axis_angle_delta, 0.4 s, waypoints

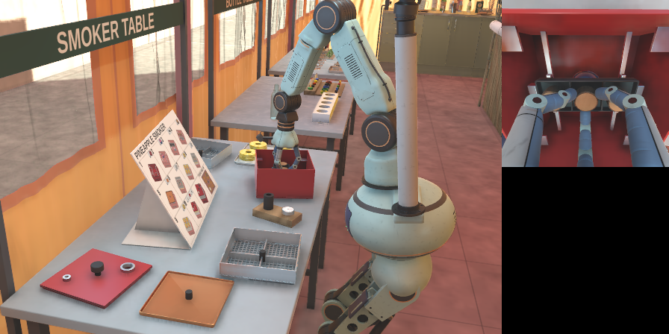R 310 -175 80, 1 0 -100, -27 -96 0, 33, tips 0 -23 146, 22 13 147, -22 13 147. Base. Camera 46 1593 785, 20 -91 -37, -97 -22 2

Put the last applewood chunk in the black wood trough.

position: 0.0 0.0 1.2; rotation: -0.89 0.38 0.26 0.1; gripper: 4.8; thumb: 0.0 -0.9 0.0; index: 0.5 0.3 0.0; middle: -0.6 0.3 0.0
